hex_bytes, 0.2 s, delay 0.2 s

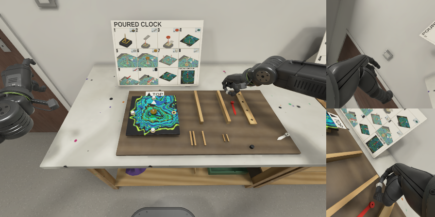R 286 435 457, 1 100 0, -35 0 94, 4, tips 15 27 90, 16 48 92, 5 38 53, -8 36 47, -18 35 43. L -405 283 376, -28 57 77, 20 82 -54, 45, tips 13 0 102, 13 -79 103, 5 -37 62, -8 -34 55, -18 -33 51. Base. Head 0 50. Camera 498, 0 77 64, 100 0 0

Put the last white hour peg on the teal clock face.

A547F17EB800800800FFF8008008007FF7F37F58008008008008008008008008007FD80080380080080071C800800800800800800800800800800800800800800800800800800800800
